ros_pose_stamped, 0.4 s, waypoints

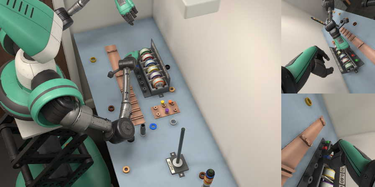R 518 76 68, 49 -3 -87, 16 99 5, 1, tips 18 35 124, 16 57 125, 6 45 63, -10 43 56, -22 42 51. L 541 184 285, 40 -7 -91, 17 99 0, 16, tips 15 -25 124, 15 -68 126, 6 -44 74, -10 -40 66, -21 -39 60. Base. Camera -47 -1054 1540, 27 53 -80, 89 -46 0
right_pose: {position: {x: 0.5184, y: 0.0756, z: 0.0677}, orientation: {x: 0.086, y: 0.963, z: 0.005, w: 0.255}}
right_gripper: {position: 0.0009}
right_thumb: {thumb_x: 0.0179, thumb_y: 0.0353, thumb_z: 0.1236}
right_index: {index_x: 0.0161, index_y: 0.0575, index_z: 0.1248}
right_middle: {middle_x: 0.0063, middle_y: 0.0450, middle_z: 0.0631}
right_ring: {ring_x: -0.0102, ring_y: 0.0429, ring_z: 0.0559}
right_little: {little_x: -0.0220, little_y: 0.0422, little_z: 0.0506}
left_pose: {position: {x: 0.5405, y: 0.1836, z: 0.2853}, orientation: {x: 0.084, y: 0.975, z: -0.020, w: 0.206}}
left_gripper: {position: 0.0156}
left_thumb: {thumb_x: 0.0153, thumb_y: -0.0254, thumb_z: 0.1243}
left_index: {index_x: 0.0150, index_y: -0.0683, index_z: 0.1257}
left_middle: {middle_x: 0.0062, middle_y: -0.0437, middle_z: 0.0739}
left_ring: {ring_x: -0.0098, ring_y: -0.0402, ring_z: 0.0656}
left_little: {little_x: -0.0210, little_y: -0.0387, little_z: 0.0598}
base: {forward: 0.0000, left: 0.0000, turn_left: 0.000}

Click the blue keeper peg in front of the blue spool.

right_pose: {position: {x: 0.5197, y: 0.0826, z: 0.0570}, orientation: {x: 0.081, y: 0.963, z: 0.008, w: 0.256}}
right_gripper: {position: 0.0000}
right_thumb: {thumb_x: 0.0206, thumb_y: 0.0615, thumb_z: 0.1121}
right_index: {index_x: 0.0205, index_y: 0.0333, index_z: 0.1128}
right_middle: {middle_x: 0.0063, middle_y: 0.0444, middle_z: 0.0632}
right_ring: {ring_x: -0.0106, ring_y: 0.0424, ring_z: 0.0557}
right_little: {little_x: -0.0215, little_y: 0.0417, little_z: 0.0509}
left_pose: {position: {x: 0.5405, y: 0.1833, z: 0.2853}, orientation: {x: 0.084, y: 0.975, z: -0.020, w: 0.206}}
left_thumb: {thumb_x: 0.0155, thumb_y: -0.0256, thumb_z: 0.1242}
left_index: {index_x: 0.0148, index_y: -0.0681, index_z: 0.1256}
left_middle: {middle_x: 0.0061, middle_y: -0.0433, middle_z: 0.0737}
left_ring: {ring_x: -0.0099, ring_y: -0.0402, ring_z: 0.0654}
left_little: {little_x: -0.0206, little_y: -0.0386, little_z: 0.0598}
base: {forward: 0.0000, left: -0.0001, turn_left: 0.000}
